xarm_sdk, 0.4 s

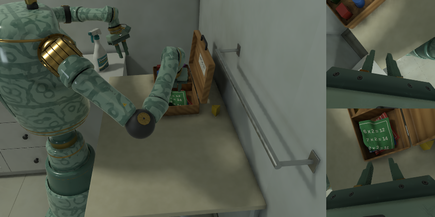R 451 -264 170, 25 34 -91, 81 -59 0, 40. L 439 160 173, 12 -20 -97, -98 -18 -8, 30. Base. Camera -121 -1058 805, 43 67 -60, 82 -57 -4
right.set_servo_cartesian([451.5, -263.6, 169.8, -179.8, -25.1, 53.9])
right.set_gripper_position(309)
left.set_servo_cartesian([438.7, 159.7, 173.5, -175.2, -12.4, -80.7])
left.set_gripper_position(229)
base.move(0.0, 0.0, 0.0)

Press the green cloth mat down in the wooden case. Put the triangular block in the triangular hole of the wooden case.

right.set_servo_cartesian([435.4, -283.2, 170.3, -179.9, -25.1, 50.9])
left.set_servo_cartesian([438.3, 160.3, 173.6, -175.2, -12.4, -80.7])
base.move(-0.7, -5.4, 3.2)
